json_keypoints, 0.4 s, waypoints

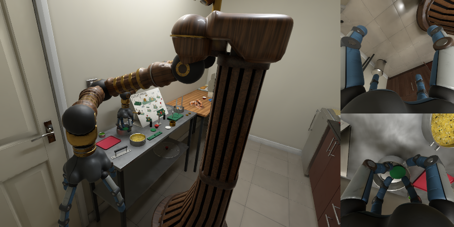R 640 -151 54, 2 2 -100, 50 87 3, 42, tips 0 -29 178, 48 0 178, 0 33 179, -36 0 178. L 289 587 240, 0 0 -100, 0 -100 0, 195, tips 0 110 179, 110 0 179, 0 -110 179, -110 0 179. Base. Camera -58 900 731, 27 -88 -40, -94 -32 6
{"right": {"points": [637.5, -153.9, 174.1, 624.1, -178.2, 53.3, 655.2, -124.3, 55.1], "thumb": [0.0, -28.9, 178.1], "index": [48.4, -0.1, 178.2], "middle": [-0.4, 33.0, 179.4], "ring": [-35.7, -0.3, 178.2]}, "left": {"points": [289.6, 587.2, 359.8, 289.3, 479.6, 239.7, 289.4, 695.0, 239.8], "thumb": [0.0, 109.7, 178.8], "index": [109.8, 0.0, 178.8], "middle": [0.0, -109.8, 178.8], "ring": [-109.8, 0.0, 178.8]}, "base": [0.0, 0.0, 0.000]}

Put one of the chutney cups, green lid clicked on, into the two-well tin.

{"right": {"points": [637.0, -154.4, 174.2, 623.0, -180.6, 53.1, 656.6, -122.3, 55.4], "thumb": [0.0, -37.9, 178.1], "index": [48.5, -0.1, 178.1], "middle": [-0.4, 32.0, 179.4], "ring": [-36.0, -0.3, 178.2]}, "left": {"points": [289.4, 587.2, 359.7, 289.2, 479.7, 239.5, 289.3, 695.1, 239.9]}, "base": [0.1, 0.0, 0.000]}
